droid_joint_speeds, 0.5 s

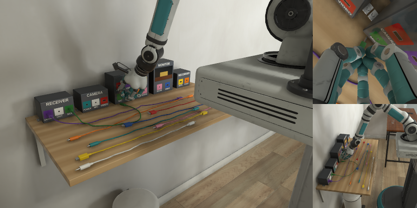R joints -3 48 110 -27 -14 126, 683 65 975, 57 14 -81, -1 -98 -18, 8, tips 0 -13 146, 13 -3 147, 1 6 147, -13 11 148, -12 -3 149. Torso joints 862. Base. Camera -161 588 1336, 71 -59 -38, -63 -77 1

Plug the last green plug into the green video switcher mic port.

[0.13, 0.05, 0.26, 0.12, -0.68, -0.35, 0.83, 0.000, -0.013, 0.000, 0.011, -0.004, 0.000, 0.012, 0.013, 0.000, -0.006, 0.012, 0.000, -0.011, -0.006, 0.000, 0.000, 0.000, 0.000, 0.000]
